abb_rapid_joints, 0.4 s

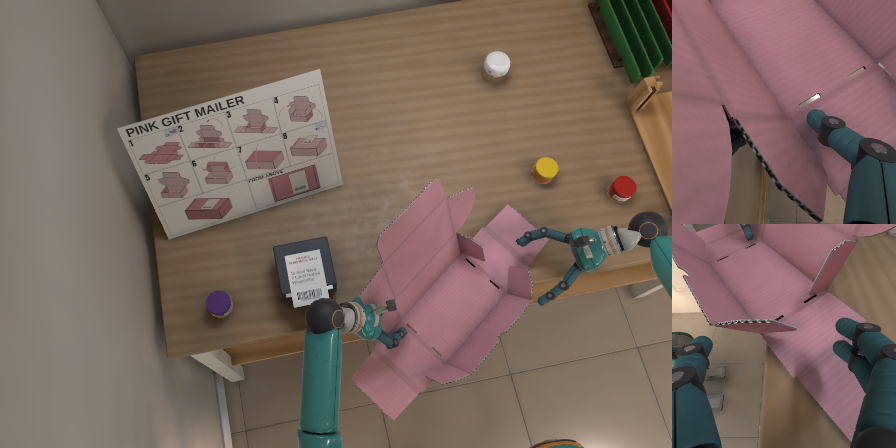R joints 34 44 -9 80 102 -79 15, 506 -214 864, 13 85 -51, 99 -14 3, 115, tips 0 -77 144, 12 55 147, -12 55 146. L joints 48 29 -18 78 78 -91 21, 507 96 837, -9 -66 -74, -99 15 -1, 38, tips 0 30 145, 12 -25 147, -12 -25 147. Torso joints 471. Base. Camera 308 310 2146, 32 -12 -94, -35 -94 0
T_ROB_R: MoveAbsJ [34.0,43.5,-8.5,80.2,101.6,-78.7,14.8], vmax, fine, tool0;
T_ROB_R: g_MoveTo 114.7;
T_ROB_R: Set_thumb [0.0,-76.9,144.1];
T_ROB_R: Set_index [11.5,54.8,146.6];
T_ROB_R: Set_middle [-11.5,54.9,146.4];
T_ROB_L: MoveAbsJ [48.4,29.1,-17.6,77.7,77.7,-90.6,20.5], vmax, fine, tool0;
T_ROB_L: g_MoveTo 38.3;
T_ROB_L: Set_thumb [0.0,30.1,144.8];
T_ROB_L: Set_index [11.5,-25.4,146.8];
T_ROB_L: Set_middle [-11.5,-25.2,146.8];
Set_torso [470.8];
Set_base [0.0,0.0,0.0];

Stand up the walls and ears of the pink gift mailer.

T_ROB_R: MoveAbsJ [32.1,46.9,-6.5,87.5,101.2,-80.0,10.1], vmax, fine, tool0;
T_ROB_R: g_MoveTo 97.4;
T_ROB_R: Set_thumb [0.0,-76.4,144.5];
T_ROB_R: Set_index [11.5,35.8,146.6];
T_ROB_R: Set_middle [-11.5,35.3,146.4];
T_ROB_L: MoveAbsJ [48.5,29.1,-17.7,77.7,77.7,-90.7,20.5], vmax, fine, tool0;
T_ROB_L: g_MoveTo 37.3;
T_ROB_L: Set_thumb [0.0,29.6,145.7];
T_ROB_L: Set_index [11.5,-23.4,146.4];
T_ROB_L: Set_middle [-11.5,-25.1,146.9];
Set_base [-0.1,0.1,0.0];
